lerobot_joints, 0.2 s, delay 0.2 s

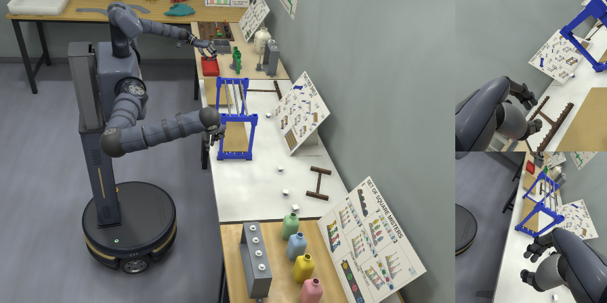R joints 65 107 -49 102 134 -88 -62, 329 -470 338, 0 0 -100, 42 91 0, 19, tips 15 30 124, 24 64 125, 6 64 126, -10 40 66, -21 39 60. L joints 104 83 -124 74 0 44 73, 566 500 207, 52 -27 -81, -59 58 -57, 24, tips 15 -28 125, 23 -67 125, 7 -66 125, -10 -40 66, -22 -39 60. Torso joints 653. Base. Camera 51 -1542 1222, 24 73 -63, 96 -25 8
{"right_j1.pos": 65.1, "right_j2.pos": 107.2, "right_j3.pos": -49.1, "right_j4.pos": 101.9, "right_j5.pos": 134.3, "right_j6.pos": -88.3, "right_j7.pos": -62.4, "right_grip.pos": 20, "right_thumb_x.pos": 15.2, "right_thumb_y.pos": 29.5, "right_thumb_z.pos": 124.4, "right_index_x.pos": 24.2, "right_index_y.pos": 63.6, "right_index_z.pos": 125.4, "right_middle_x.pos": 6.4, "right_middle_y.pos": 64.1, "right_middle_z.pos": 125.8, "right_ring_x.pos": -9.6, "right_ring_y.pos": 40.1, "right_ring_z.pos": 65.7, "right_little_x.pos": -21.0, "right_little_y.pos": 39.3, "right_little_z.pos": 59.9, "left_j1.pos": 103.8, "left_j2.pos": 83.3, "left_j3.pos": -123.6, "left_j4.pos": 74.4, "left_j5.pos": 0.3, "left_j6.pos": 44.1, "left_j7.pos": 73.0, "left_grip.pos": 25, "left_thumb_x.pos": 15.3, "left_thumb_y.pos": -27.7, "left_thumb_z.pos": 124.8, "left_index_x.pos": 23.5, "left_index_y.pos": -66.6, "left_index_z.pos": 125.0, "left_middle_x.pos": 6.6, "left_middle_y.pos": -66.3, "left_middle_z.pos": 125.2, "left_ring_x.pos": -9.7, "left_ring_y.pos": -40.3, "left_ring_z.pos": 65.9, "left_little_x.pos": -21.5, "left_little_y.pos": -38.8, "left_little_z.pos": 60.1, "t1.pos": 652.6, "forward.pos": 0.0, "left.pos": 0.0, "turn_left.pos": 0.0}

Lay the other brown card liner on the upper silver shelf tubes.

{"right_j1.pos": 65.1, "right_j2.pos": 107.2, "right_j3.pos": -49.0, "right_j4.pos": 101.9, "right_j5.pos": 134.4, "right_j6.pos": -88.5, "right_j7.pos": -62.3, "right_grip.pos": 21, "right_thumb_x.pos": 15.3, "right_thumb_y.pos": 29.5, "right_thumb_z.pos": 124.5, "right_index_x.pos": 24.1, "right_index_y.pos": 63.1, "right_index_z.pos": 125.5, "right_middle_x.pos": 6.3, "right_middle_y.pos": 64.4, "right_middle_z.pos": 125.8, "right_ring_x.pos": -9.7, "right_ring_y.pos": 40.1, "right_ring_z.pos": 65.7, "right_little_x.pos": -20.8, "right_little_y.pos": 39.3, "right_little_z.pos": 60.0, "left_j1.pos": 85.1, "left_j2.pos": 83.7, "left_j3.pos": -117.2, "left_j4.pos": 82.9, "left_j5.pos": 38.7, "left_j6.pos": 33.8, "left_j7.pos": 39.6, "left_grip.pos": 25, "left_thumb_x.pos": 15.4, "left_thumb_y.pos": -27.5, "left_thumb_z.pos": 124.3, "left_index_x.pos": 23.5, "left_index_y.pos": -66.8, "left_index_z.pos": 125.0, "left_middle_x.pos": 6.6, "left_middle_y.pos": -66.1, "left_middle_z.pos": 125.0, "left_ring_x.pos": -9.8, "left_ring_y.pos": -40.4, "left_ring_z.pos": 65.6, "left_little_x.pos": -21.3, "left_little_y.pos": -38.8, "left_little_z.pos": 60.2, "t1.pos": 651.8, "forward.pos": 0.0, "left.pos": 0.0, "turn_left.pos": 0.0}
